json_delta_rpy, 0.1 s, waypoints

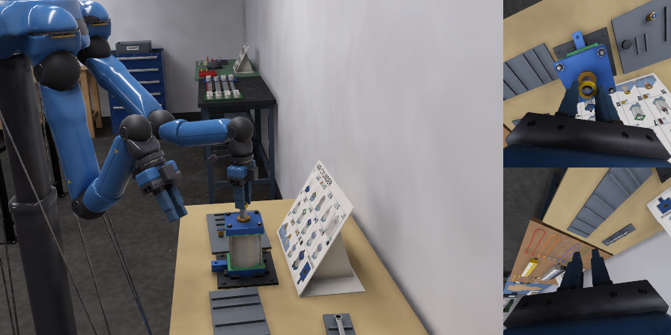R 383 -469 332, 39 -33 -86, 64 77 -1, 19. L 549 -171 229, 0 0 -100, 48 88 0, 31. Base. Camera 504 -1656 843, 5 95 -32, 100 -6 -3

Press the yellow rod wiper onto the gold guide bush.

{"right": {"position": {"x": -0.5, "y": 0.8, "z": 0.1}, "rotation": {"roll": 0.5, "pitch": 0.1, "yaw": -0.3}}, "left": {"position": {"x": -0.5, "y": 0.3, "z": -7.1}, "rotation": {"roll": 0.0, "pitch": -0.1, "yaw": 0.0}, "grip": 0.16}, "base": {"forward": 0.0, "left": 0.4, "turn_left": 0.0}}
